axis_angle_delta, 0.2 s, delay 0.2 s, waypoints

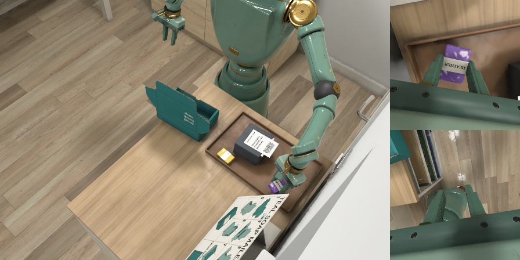R 369 -203 979, 21 0 -98, 0 -100 0, 36. L 580 522 852, 23 -9 -97, -40 -92 -1, 41. Base. Camera 1219 616 2061, -43 -34 -84, -64 77 2

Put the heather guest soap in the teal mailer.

right position: -0.1 0.0 0.0
left position: -1.0 -3.5 7.0; rotation: -0.66 0.22 0.72 0.4; gripper: 3.3
base: 0.0 0.0 0.0
